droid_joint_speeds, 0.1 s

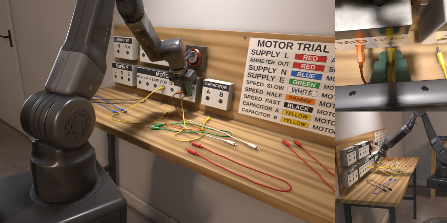R joints -29 36 93 -17 20 26, 616 215 917, 51 17 -84, 31 -95 0, 11. Torso joints 396. Base. Camera -32 -545 1187, 55 76 -34, 82 -57 5

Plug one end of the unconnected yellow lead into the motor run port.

[0.02, 0.08, -0.16, 0.10, 0.07, -0.12, 1.00, 0.000, -0.004, -0.001, 0.00]
